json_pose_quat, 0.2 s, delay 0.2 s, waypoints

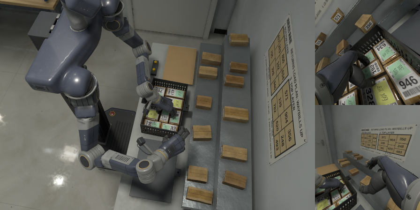R 455 -242 312, 1 71 -70, 80 42 43, 66, tips 15 6 124, 23 87 125, 7 87 125, -10 40 66, -21 39 60. L 387 -31 59, -1 3 -100, -100 4 1, 56, tips 15 -11 124, 24 -82 125, 6 -82 126, -10 -41 64, -22 -40 57. Base. Camera 448 -649 1312, -8 47 -88, 98 18 0
{"right": {"position": [0.455, -0.242, 0.312], "rotation": [0.170, -0.416, -0.824, -0.345], "gripper": 0.066, "thumb": [0.015, 0.006, 0.124], "index": [0.023, 0.087, 0.125], "middle": [0.007, 0.087, 0.125], "ring": [-0.010, 0.040, 0.066], "little": [-0.021, 0.039, 0.060]}, "left": {"position": [0.387, -0.031, 0.059], "rotation": [0.008, -0.693, 0.720, 0.014], "gripper": 0.056, "thumb": [0.015, -0.011, 0.124], "index": [0.024, -0.082, 0.125], "middle": [0.006, -0.082, 0.126], "ring": [-0.010, -0.041, 0.064], "little": [-0.022, -0.040, 0.057]}, "base": [0.000, 0.000, 0.000]}

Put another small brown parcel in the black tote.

{"right": {"rotation": [0.171, -0.415, -0.824, -0.345], "index": [0.023, 0.086, 0.125], "middle": [0.006, 0.087, 0.125], "ring": [-0.010, 0.041, 0.065]}, "left": {"position": [0.362, -0.034, 0.074], "rotation": [-0.032, -0.677, 0.734, 0.043], "thumb": [0.014, -0.011, 0.124], "index": [0.024, -0.083, 0.125], "middle": [0.006, -0.083, 0.126], "ring": [-0.010, -0.040, 0.066], "little": [-0.021, -0.040, 0.059]}, "base": [0.000, 0.000, 0.001]}
